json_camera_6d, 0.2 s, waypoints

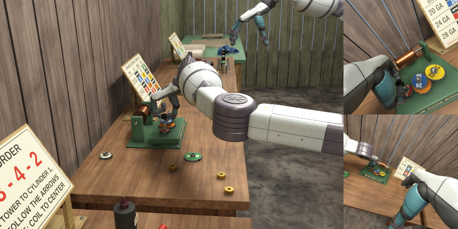R 340 -319 1579, 4 94 34, -95 -7 31, 119, tips 21 -14 152, 30 130 154, 6 130 155. L -35 18 1521, 1 93 36, 99 4 -13, 7, tips 24 -38 133, 27 -74 135, 9 -56 79. Camera 1483, -4 -94 -34
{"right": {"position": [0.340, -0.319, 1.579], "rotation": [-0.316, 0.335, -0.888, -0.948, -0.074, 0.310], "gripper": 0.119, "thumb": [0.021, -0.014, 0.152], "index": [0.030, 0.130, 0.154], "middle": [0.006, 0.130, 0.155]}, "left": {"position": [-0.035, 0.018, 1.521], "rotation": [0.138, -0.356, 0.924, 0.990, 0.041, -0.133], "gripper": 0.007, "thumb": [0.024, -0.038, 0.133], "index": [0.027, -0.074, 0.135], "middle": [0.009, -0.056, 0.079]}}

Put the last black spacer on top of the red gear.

{"right": {"position": [0.340, -0.319, 1.579], "rotation": [-0.316, 0.334, -0.888, -0.948, -0.074, 0.310], "gripper": 0.119, "thumb": [0.021, -0.014, 0.152], "index": [0.030, 0.130, 0.154], "middle": [0.006, 0.130, 0.155]}, "left": {"position": [-0.035, 0.025, 1.523], "rotation": [0.138, -0.355, 0.925, 0.990, 0.041, -0.132], "gripper": 0.000, "thumb": [0.025, -0.046, 0.130], "index": [0.028, -0.066, 0.131], "middle": [0.009, -0.055, 0.079]}}
